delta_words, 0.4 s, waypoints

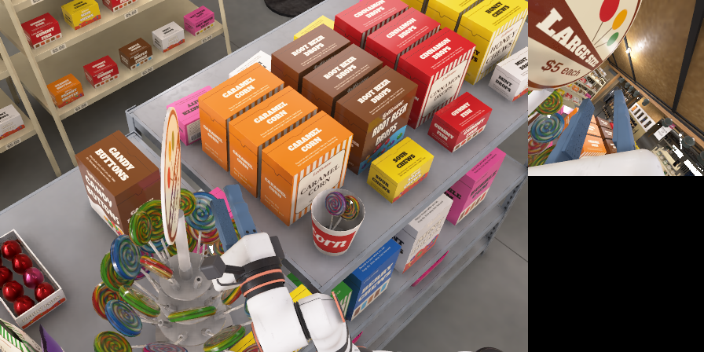R -31 738 560, -34 -29 90, 46 -88 -11, 39. Camera 1282, 2 78 63, 100 -2 0

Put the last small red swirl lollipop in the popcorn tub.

R left 15 down 36 near 23 tipnear 19 ccw 16 tipleft 10 close 8
